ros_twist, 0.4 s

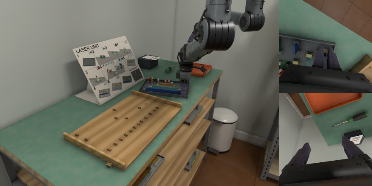R 397 -400 203, 48 -1 -88, 1 100 0, 94. L 194 74 27, 0 0 -100, -41 91 0, 15. Base. Camera -256 975 499, 58 -69 -44, -76 -64 0

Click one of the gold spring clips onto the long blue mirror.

right_twist: {linear: {x: 0.000, y: 0.000, z: 0.000}, angular: {x: 0.00, y: 0.00, z: 0.00}}
right_gripper: {position: 0.094}
left_twist: {linear: {x: 0.000, y: 0.000, z: 0.003}, angular: {x: 0.00, y: 0.01, z: 0.00}}
left_gripper: {position: 0.025}
cmd_vel: {linear: {x: 0.000, y: 0.000}, angular: {z: 0.000}}
